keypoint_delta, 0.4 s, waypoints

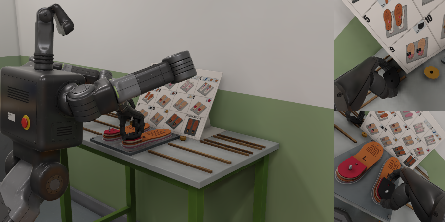R -147 526 1593, 1 100 1, 68 -1 74, 58, tips 16 10 124, 24 83 125, 6 83 125, -10 43 56, -22 42 51. L -210 561 2008, 0 100 0, -73 0 -69, 62, tips 15 -10 125, 23 -87 126, 6 -86 125, -10 -40 65, -21 -39 58. Base. Camera 582, 0 26 97, 100 1 0

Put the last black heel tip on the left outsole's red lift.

R500502500497500497503500503t500497500i500503500m500503500r500500500l500500500 L500501500502500504496500498t500502500i500506500m500501500r500500501l500500501 B500500500
